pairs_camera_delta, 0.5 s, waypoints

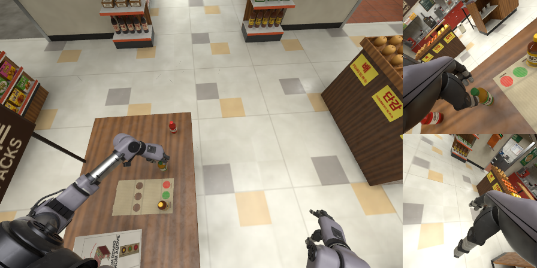R 439 371 666, 0 47 88, 50 -76 41, 96, tips 15 -12 123, 26 105 124, 5 106 125, -16 106 122, -40 102 103. L -218 144 864, 0 48 88, -100 -1 1, 36, tips 15 -21 124, 23 -72 126, 5 -72 125, -11 -40 66, -27 -38 59. Base. Head 30 62. Camera 960, 0 -47 -88

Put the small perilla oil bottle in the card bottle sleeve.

R: position x=+0 y=+0 z=+0 | L: position x=-1 y=+10 z=+21 rotation rx=+0.3 ry=-0.1 rz=+0.2 grip=+1 thumb thumb_x=+0 thumb_y=+1 thumb_z=+0 middle middle_x=+0 middle_y=+0 middle_z=+0 ring ring_x=+0 ring_y=+0 ring_z=+0 little little_x=+0 little_y=+0 little_z=+0 | base forward=+0 left=+0 turn_left=+0.0
